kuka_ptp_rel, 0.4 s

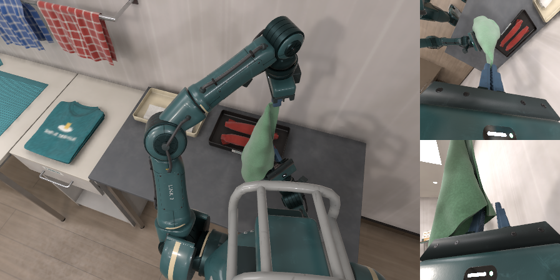R joints 15 6 -40 106 -11 18 -149, 442 80 315, 44 63 64, 82 -58 1, 24. L joints 154 14 -116 61 144 -105 159, 415 88 582, 16 -8 -98, 90 42 11, 3. Torso joints 448. Base. Camera -89 78 1122, 52 20 -83, 33 -94 -3

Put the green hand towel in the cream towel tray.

R: GRIP(16.4)
L: GRIP(0.0)
